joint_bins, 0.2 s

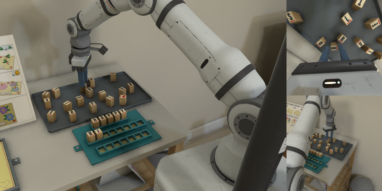R joints -21 56 70 0 55 141, 688 240 56, -1 0 -100, -86 51 1, 34. Torso joints 482. Base. Camera -284 480 670, 73 -38 -57, -43 -90 5

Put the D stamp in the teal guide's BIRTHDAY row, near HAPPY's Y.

128 131 128 128 124 130 78 128 128 128 128
